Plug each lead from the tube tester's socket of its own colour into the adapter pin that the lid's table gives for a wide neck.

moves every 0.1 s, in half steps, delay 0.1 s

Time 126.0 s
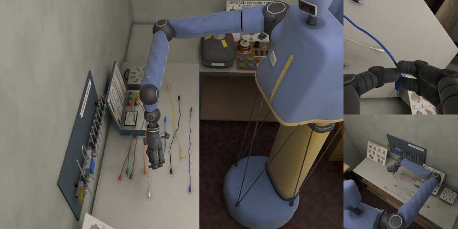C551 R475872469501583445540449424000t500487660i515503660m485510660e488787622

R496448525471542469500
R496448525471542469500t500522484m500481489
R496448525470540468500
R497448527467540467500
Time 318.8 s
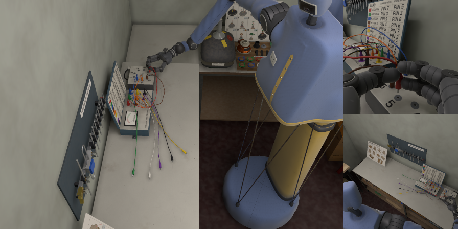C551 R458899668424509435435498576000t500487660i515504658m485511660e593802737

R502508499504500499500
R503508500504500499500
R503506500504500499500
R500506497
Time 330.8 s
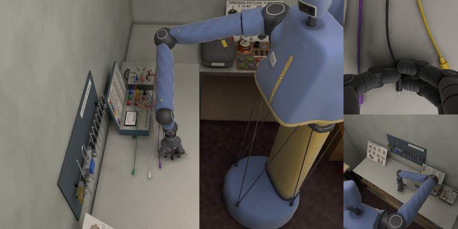C551 R495927518500600500598500518000t500487658i515504659m485512659e490797617

R503470498t500506497
R502474499
Ri500495497
hold
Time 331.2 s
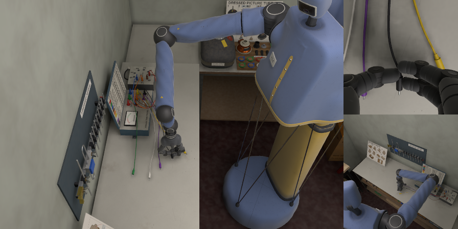C551 R495922518500600500598500518000t500487658i515504660m485512661e489794618

hold
hold
R503478500
R501458504499504498500t500509495i500493496m500491496
R495440513493520490500
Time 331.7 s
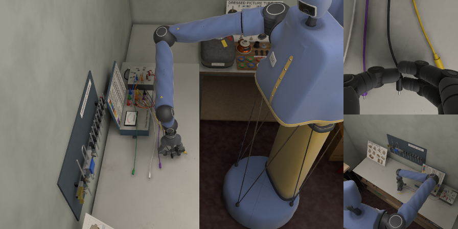C551 R495921518500600500598500518000t500487658i515504660m485512661e489793618

R492434523489538481500
R486428532486552473500t500510494i500492495m500490495
R485428538484558470500t500513493i500490494m500488494e520492608
R482430540484560467500t500514491i500489493m500487493
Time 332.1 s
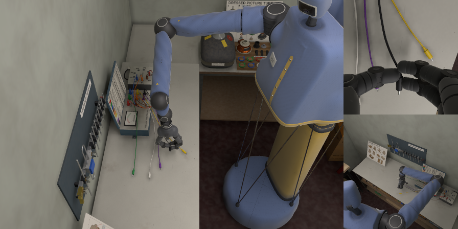C551 R493907522511599492599489494000t500487658i515504660m485512661e490790633

R482434540485562464500t500516490i500487492m500485492
R483440542485562464500t500518488i500486491m500484491
R482444544486562463500t500520486i500484489m500482489
R482448547487562460500
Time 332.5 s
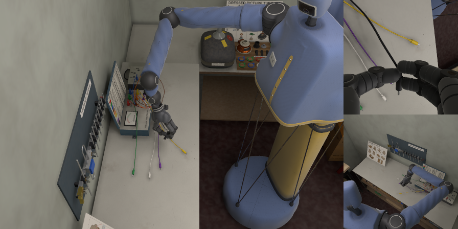C551 R489893531526593472582464455000t500487658i515503660m485511660e497790656

R480454551485560459500
R478462555485560459500m500482490e563520602
R477468558485560459500e568520599
R478474559487560458500e573522596
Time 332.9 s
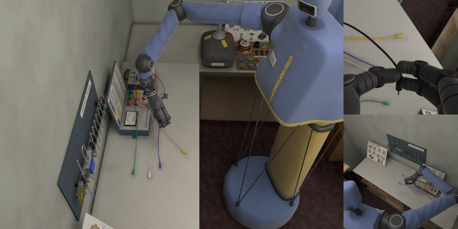C551 R485884541533580450542440432000t500487658i515503660m485511660e509794678

R478480562486558456500
R477486565484556457500
R476490566483556456500
R477494568483556456500
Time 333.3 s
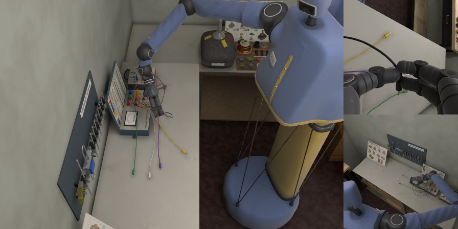C551 R479879554530564429490428431000t500487658i515503660m485511660e524798697

R475496569482554454500
R477498571480554455500
R475498572480554455500
R475498572479550456500e579498557
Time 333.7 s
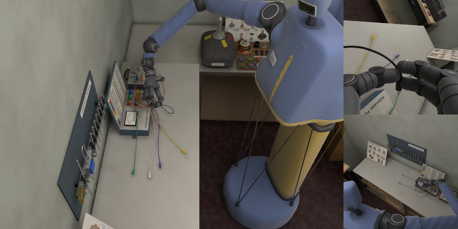C551 R473877568517546413442433453000t500487658i515503660m485511660e542802712

R475498572477548457500e568494547
R474498575477544460500
R474500577475544461500
R470502582473542462500
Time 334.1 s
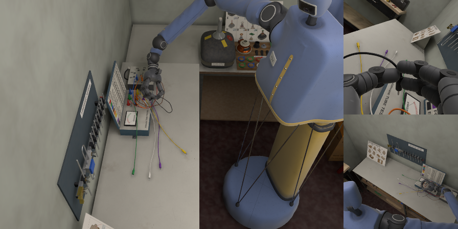C551 R467877584497530405413452487000t500487658i515503660m485511660e558801723

R469502588471540462500
R465504596470538465500
R461506604470536468500
R455508610472530471500e532520507
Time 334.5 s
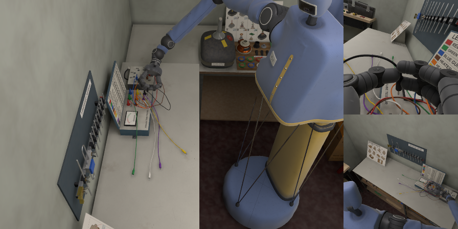C551 R459877603476515404404479521000t500488658i515503660m485511660e570802729

R455510616477522477500e521520502
R451510618484514487500e512524496
R451510618e501526492
R450512619e494526487
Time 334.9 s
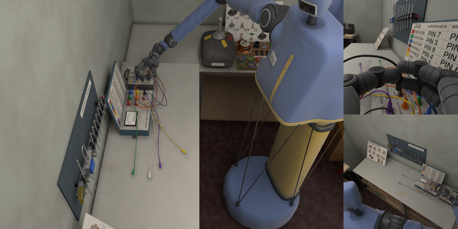C551 R449878628463505407407500537000t500488658i515503660m485511660e575804731

R450516619e484532482
R454528611e477542475
R459544595500502500500
R470558568
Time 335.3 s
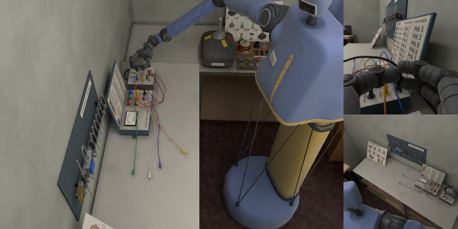C551 R438882654462504408407501538000t500488658i515503660m485511660e573808728

R481564538
R489558515
R496544505
R500524500
